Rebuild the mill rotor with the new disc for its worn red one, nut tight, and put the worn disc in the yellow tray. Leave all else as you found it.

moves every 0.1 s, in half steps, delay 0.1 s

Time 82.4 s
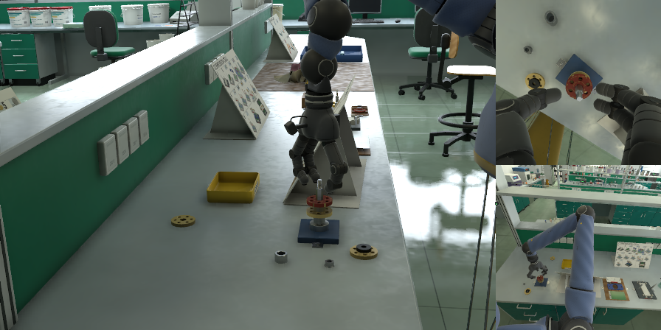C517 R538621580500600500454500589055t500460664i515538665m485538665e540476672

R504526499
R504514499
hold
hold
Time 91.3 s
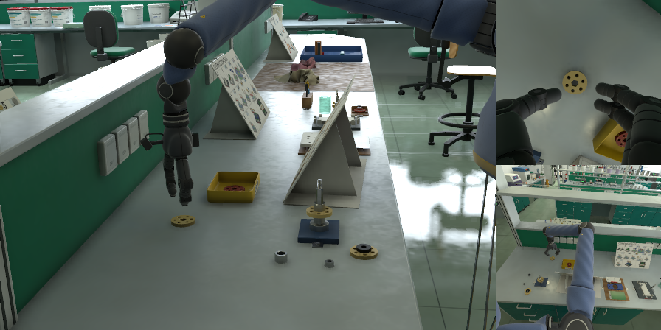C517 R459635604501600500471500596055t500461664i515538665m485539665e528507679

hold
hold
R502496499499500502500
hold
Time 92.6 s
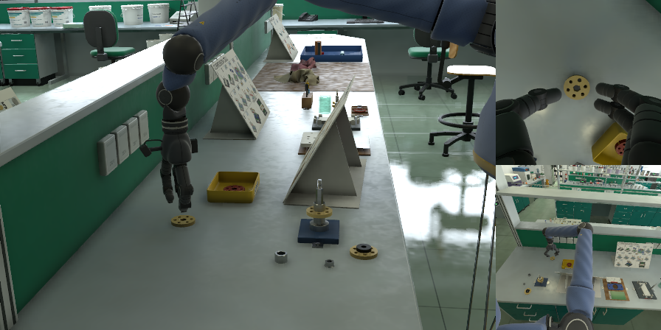C517 R458638603500600500467500595055t500461664i515538665m485539665e528508678

hold
hold
R507522496
R512546495
R509550497
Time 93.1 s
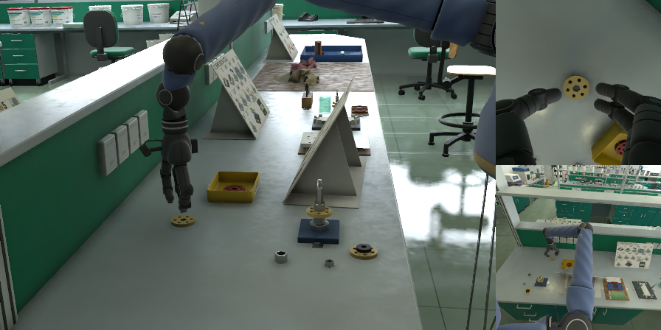C517 R459639603500600500467500595055t500461664i515538665m485539665e528509678

R504534499
R502516499
R502502499
R502500499t500502498i500496495m500495495
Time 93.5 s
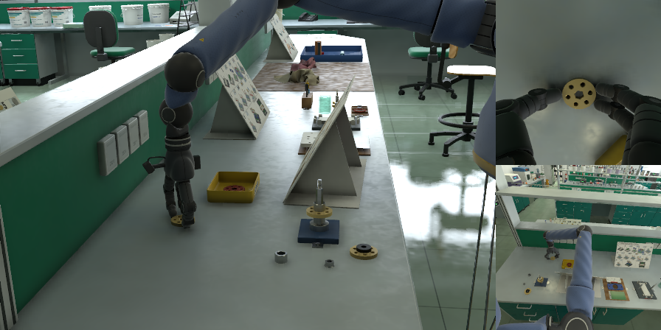C517 R459648603500600500467500595055t500461664i515538665m485538665e526514678

Rt500504495i500495495
Rm500495496
Rt500502499i500496499m500501500
Rt500499503i500500499m500500499
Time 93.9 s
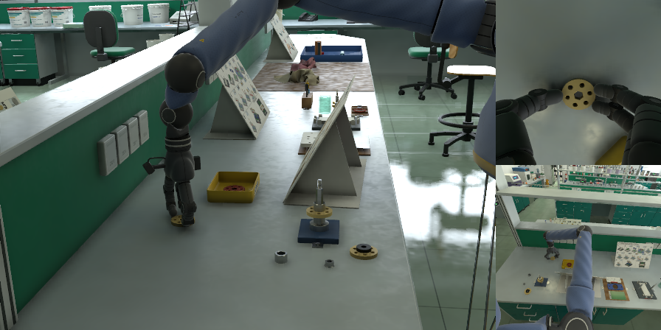C517 R459648603500600500467500595047t500464659i515533661m485534661e526514678

Rt500500503i500499499m500498499
Rt500502501
Rt500503499i500497499m500496499
Rt500504497
hold
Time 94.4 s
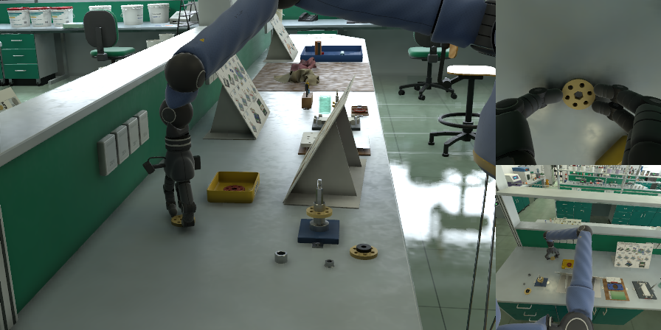C517 R460648603500600500467500595048t500463662i515533660m485534660e526514678

Rt500505497i500496499
R502494499m500495498
R502476499
R505454497
R519436493500496508500e514460517
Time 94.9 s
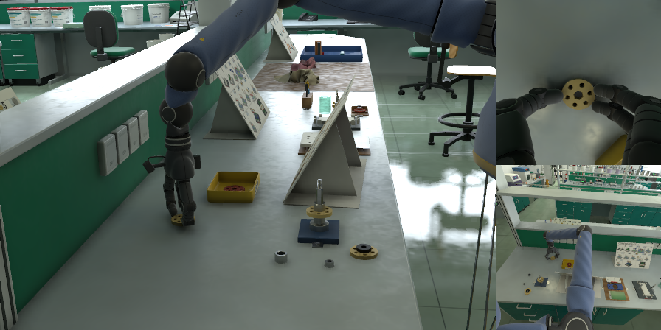C517 R460646603500600500467500595047t500464660i515533660m485533660e527513678

R536430490497494516500e523452540
R560428487494492527500e533450566
R580432482492490535500
R595436476492488535500
